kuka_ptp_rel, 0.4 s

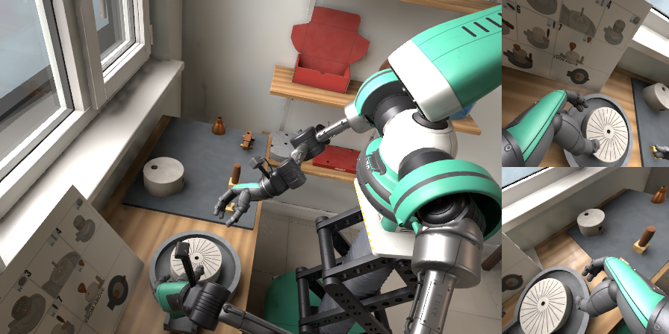R joints 40 15 -63 116 2 -100 142, 449 57 130, 42 58 -70, 52 -78 -34, 41, tips 15 25 124, 24 84 125, 6 79 125, -10 40 65, -21 39 59. L joints 45 65 -48 93 96 -52 53, 527 244 130, -13 -80 -58, -85 -21 48, 65, tips 15 -6 124, 24 -87 126, 7 -86 125, -10 -40 66, -21 -39 59. Torso joints 289. Base. Camera 454 682 849, -6 -76 -64, -99 -5 14

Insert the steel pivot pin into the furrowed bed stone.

R: PTP_REL {A1 4.82, A2 11.17, A3 -1.18, A4 5.16, A5 8.97, A6 5.67, A7 -19.77}
R: GRIP(26.4)
R: SET_thumb({thumb_x -0.1, thumb_y 3.9, thumb_z -0.3})
R: SET_index({index_x 0.0, index_y -8.8, index_z 0.3})
R: SET_middle({middle_x 0.0, middle_y -9.6, middle_z -0.1})
L: PTP_REL {A1 -2.09, A2 -1.97, A3 2.65, A4 -4.13, A5 5.76, A6 0.85, A7 -18.63}
